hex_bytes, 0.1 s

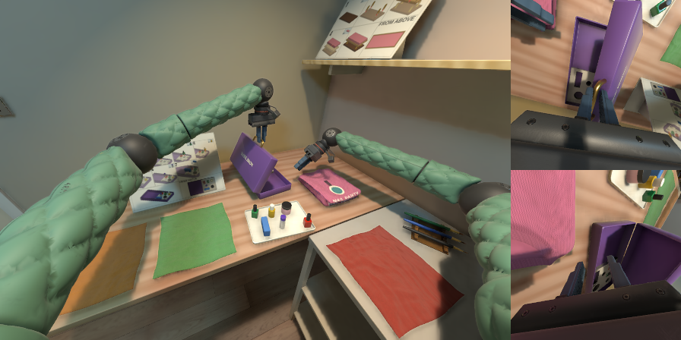R 213 451 722, -70 70 -14, -49 -61 -62, 42. L 27 312 742, 0 100 1, -90 0 -44, 13. Base. Camera 542, 0 54 84, 100 0 0

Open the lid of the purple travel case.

8AA8F27D087C8737569138038F57C7800800800E0E800800800
